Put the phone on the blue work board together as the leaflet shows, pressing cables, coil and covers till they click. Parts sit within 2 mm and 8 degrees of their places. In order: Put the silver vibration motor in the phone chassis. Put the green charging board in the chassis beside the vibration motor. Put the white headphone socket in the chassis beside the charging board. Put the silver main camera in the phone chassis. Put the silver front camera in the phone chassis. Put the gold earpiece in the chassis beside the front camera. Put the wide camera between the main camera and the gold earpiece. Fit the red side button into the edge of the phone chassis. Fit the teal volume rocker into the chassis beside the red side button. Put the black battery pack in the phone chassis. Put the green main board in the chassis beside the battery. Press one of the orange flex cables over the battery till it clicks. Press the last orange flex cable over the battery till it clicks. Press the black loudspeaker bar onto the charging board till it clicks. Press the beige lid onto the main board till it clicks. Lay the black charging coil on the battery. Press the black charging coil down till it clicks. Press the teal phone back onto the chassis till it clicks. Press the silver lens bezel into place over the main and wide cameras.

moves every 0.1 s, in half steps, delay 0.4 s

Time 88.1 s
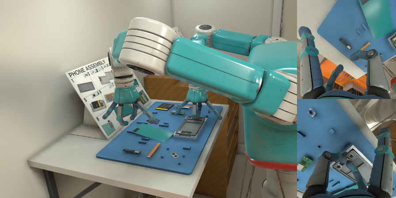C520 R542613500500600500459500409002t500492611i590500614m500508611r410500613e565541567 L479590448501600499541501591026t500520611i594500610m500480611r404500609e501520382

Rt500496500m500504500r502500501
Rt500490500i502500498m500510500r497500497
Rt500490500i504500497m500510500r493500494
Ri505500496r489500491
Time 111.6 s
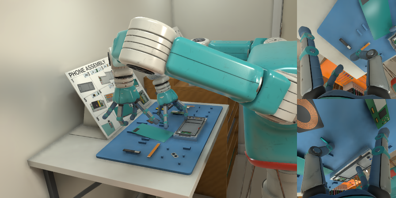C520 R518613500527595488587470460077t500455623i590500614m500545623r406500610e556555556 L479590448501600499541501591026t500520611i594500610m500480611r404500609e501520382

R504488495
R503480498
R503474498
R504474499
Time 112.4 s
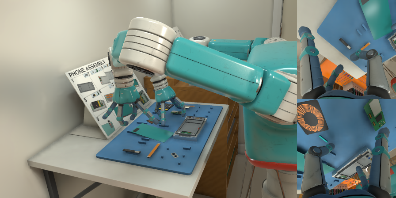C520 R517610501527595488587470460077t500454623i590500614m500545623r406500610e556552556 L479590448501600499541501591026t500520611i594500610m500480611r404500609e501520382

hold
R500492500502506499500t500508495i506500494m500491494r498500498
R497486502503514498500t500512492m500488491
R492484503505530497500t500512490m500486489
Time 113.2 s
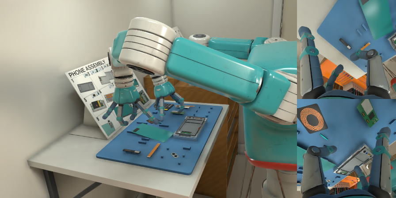C520 R517605501528595487583470453059t500463618i591500613m500536617r406500611e556550556 L479590448501600499541501591026t500520611i594500610m500480611r404500609e501520382

R484498505512568497500t500503500m500489500
R484500505513566498500t500505500m500494500
R484500508516568499500t500508500m500496500
R486502507516568499500t500504499m500497498e503478498
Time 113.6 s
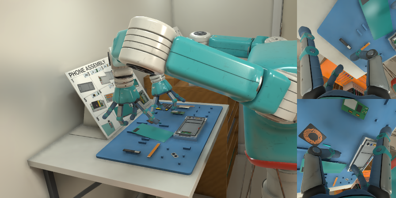C520 R513604503523596482554472420037t500473612i592500612m500523612r406500611e557547557 L479590448501600499541501591026t500520611i594500610m500480611r404500609e501520382

R484504505517568501500t500507495i502500498m500487491r499500499
R483506507518566502500t500504500i504500496m500499500r497500498
R484508505518566502500
R486512504518562505500t500502502
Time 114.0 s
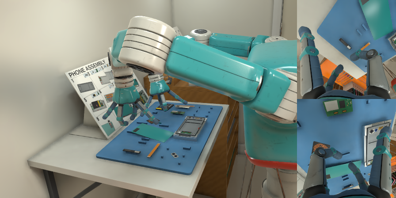C520 R509605504516597483507482402023t500479612i592500612m500515612r406500611e558545558 L479591448501600499541501591026t500520611i594500610m500480611r404500609e501520383

R488516503518554505500t500502499i504500496m500498499r499500499
R491522504514540503500t500508494i501500499m500487491r503500503
R495526503508526502500t500502500i506500495m500501500r499500500
R498526501t500500502e496506493
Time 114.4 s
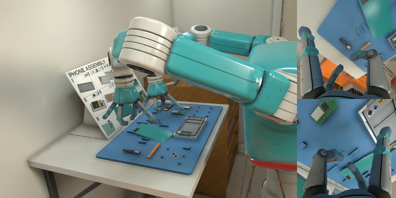C520 R505607506507599490460494409015t500484611i592500612m500512610r405500610e557541556 L479590448501600499541501591026t500520611i594500610m500480611r404500609e501520382

R500522500501504502500i506500495m500508505
R502514499i502500498
R502510499
R502506499
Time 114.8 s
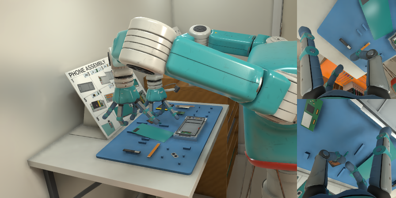C520 R503612507503600497438500422005t500489608i593500612m500507607r405500610e556541553 L479591448501600499541501591026t500520611i594500610m500480611r404500609e501520382

hold
hold
hold
R500502500500496500500
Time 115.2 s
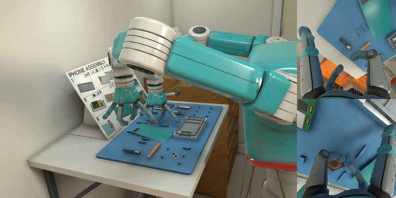C520 R503616507503600498437500422013t500486611i596500609m500513611r405500610e555542552 L479590448501600499541501591026t500520611i594500610m500480611r404500609e501520382

R500506500500494500500
R502508499
R502508499500498500500
R502506499
R502504499
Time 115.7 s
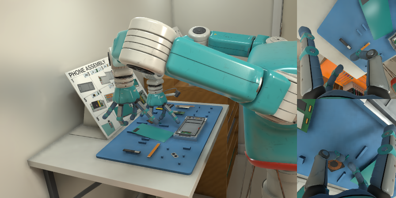C520 R503617507503600498438500422013t500486611i596500609m500513611r405500610e555543552 L479590448501600499541501591026t500520611i594500610m500480611r404500609e501520382

hold
hold
hold
Rt500505500m500495500
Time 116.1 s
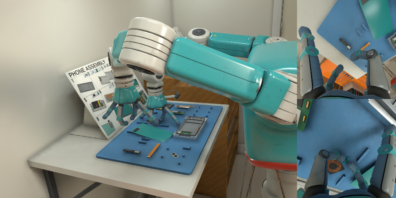C520 R503619507503600498440500420013t500486611i596500608m500513611r405500610e555544552 L479590448501600499541501591026t500520611i594500610m500480611r404500609e501520382

hold
Rt500505500m500495500
Rt500505500m500495500
Rt500505500m500495500
Rt500505500m500495500
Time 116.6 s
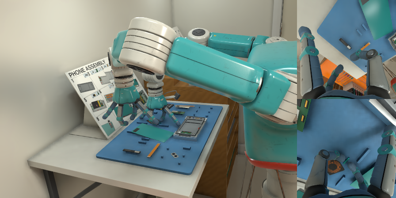C520 R503619507503600498440500420010t500488611i596500608m500512611r405500609e555544552 L479590448501600499541501591026t500520611i594500610m500480611r404500609e501520382

Rt500501499i499500501m500498498
Rt500501498i497500503r501500501
Ri496500504m500498497
Rt500502499m500497499r502500501
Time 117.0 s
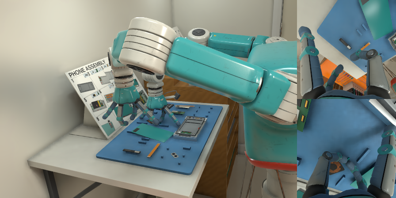C520 R503619507503600498440500420000t500494611i596500608m500507612r405500609e555544552 L479590448501600499541501591026t500520611i594500610m500480611r404500609e501520382

Ri499500501r502500502
R503494501
R503486501r504500503
R500474500r502500501
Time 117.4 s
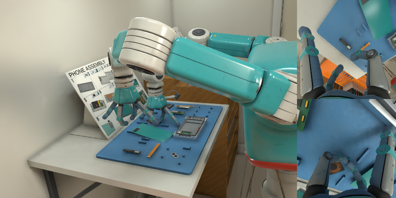C520 R503619507503600498440500420000t500494611i594500610m500506611r405500610e555544552 L479591448501600499541501591026t500520611i594500610m500480611r404500609e501520382

R500458500
R507454496500504500500t500502498i499500500r501500501
R518462491500514500500
R531472482500528500500e511470505
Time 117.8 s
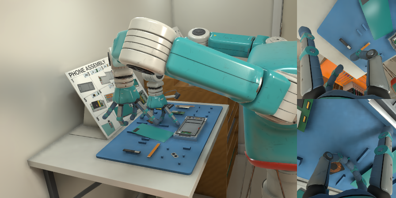C520 R503618507503600498440500420000t500494612i593500611m500506612r407500611e555544553 L479591448501600499541501591026t500520611i594500610m500480611r404500609e501520382

R547478474497544499500i498500502e514462507
R557482467496554501500e517464511
R561488465496558501500r499500499
R561492465497558499500i499500500
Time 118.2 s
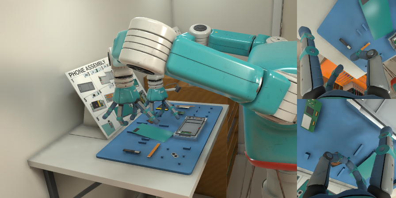C520 R504610506503600498436500423000t500494612i592500612m500506612r408500612e556539553 L479590448501600499541501591026t500520611i594500610m500480611r404500609e501520382

R562494464497560499500i502500499
R562496464497560499500r501500500
R562498464496560498500i499500500
R562500464494560499500e509466484
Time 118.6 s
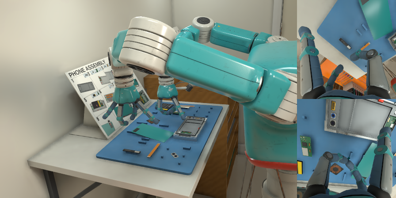C520 R515607500501600494413498451000t500494611i591500613m500506612r410500614e560532555 L479590448501600499541501591026t500520611i594500610m500480611r404500609e501520382

R561502465494560499500
R554504469496552498500
R544508473496544498500
R533512481496532498500
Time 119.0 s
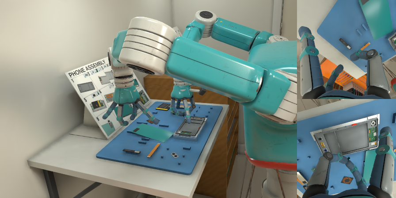C520 R528607492498600492400497493000t500494611i592500612m500506612r410500613e562526555 L479590448501600499541501591026t500520611i594500610m500480611r404500609e501520382

R521512488499520498500
R513512494500510500500
R507510496500504500500
R502506499
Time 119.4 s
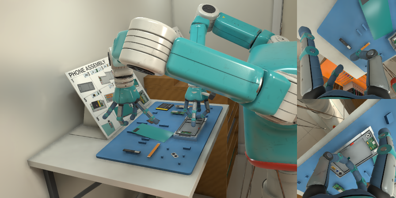C520 R539608485495599490405498532000t500494611i589500614m500506612r410500613e563520550 L479590448501600499541501591026t500520611i594500610m500480611r404500609e501521382

R500504500
hold
hold
hold
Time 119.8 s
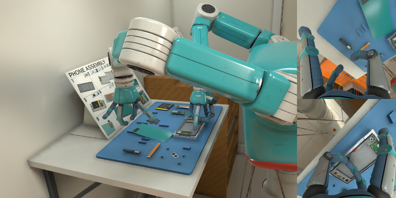C520 R542611483494599490409499541000t500494611i589500614m500506612r410500613e562520548 L479590448501600499541501591026t500520611i594500610m500480611r404500609e501521382

R500500500
R499502498
R499502498
R502500499
R503500501
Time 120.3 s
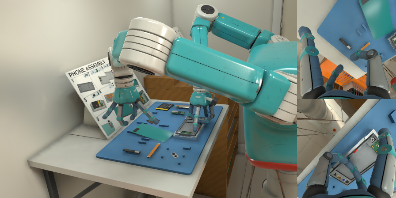C520 R542612483495599490409499541000t500494611i589500614m500506612r410500613e562520548 L479590448501600499541501591026t500520611i594500610m500480611r404500609e501521382

hold
hold
hold
hold
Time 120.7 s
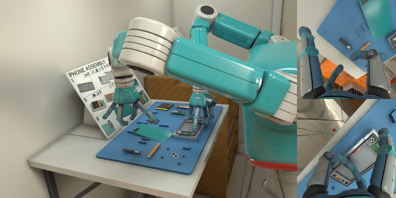C520 R542613483495599490409499541000t500494611i589500614m500506612r410500613e561521548 L479590448501600499541501591026t500520611i594500610m500480611r404500609e501521382

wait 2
R502500499
R502502499t500501499i501500500m500497497
R502502499
R500502500
hold
R500498500
R500498500
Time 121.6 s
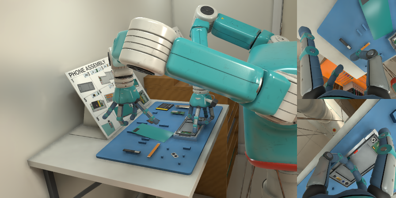C520 R542614483495599490409499541000t500494611i590500613m500506612r410500613e561521548 L479590448501600499541501591026t500520611i594500610m500480611r404500609e501521382

hold
hold
Rm500499499
Rt500501500m500500501
